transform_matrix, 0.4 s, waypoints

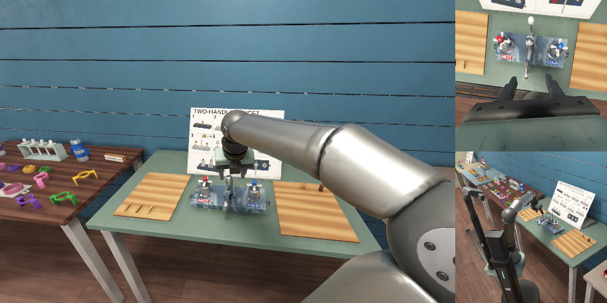R 376 -220 231, 31 -21 -93, -55 -83 0, 59. Base. Camera 4 94 595, 68 -54 -49, -62 -79 0
matrix: 0.774 -0.552 0.310 0.376 -0.511 -0.834 -0.207 -0.220 0.373 0.002 -0.928 0.231; gripper: 0.059
base: 0.000 0.000 0.000

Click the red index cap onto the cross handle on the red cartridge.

matrix: 0.776 -0.551 0.306 0.373 -0.512 -0.834 -0.204 -0.220 0.368 0.002 -0.930 0.231
